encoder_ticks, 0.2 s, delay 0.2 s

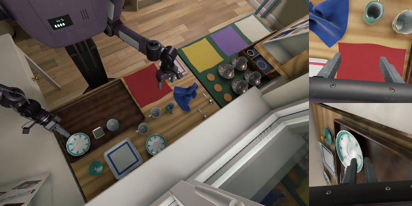R joints -45 60 -21 110 14 -9 131, 319 -289 48, 68 23 -70, -66 -22 -72, 14. L joints -20 -10 15 123 14 -90 -32, 366 306 139, 21 0 -98, 1 -100 0, 77. Torso joints 855. Base. Camera 621 -41 886, -24 28 -93, 54 83 12
1539,2729,1807,3303,2204,1947,3540,14,1825,1939,2218,3452,2212,1021,1687,77,855,0,0,2048

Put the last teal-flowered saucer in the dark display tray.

1517,2863,1860,3412,2149,1890,3606,14,1826,1939,2218,3450,2212,1021,1686,77,856,0,0,2048
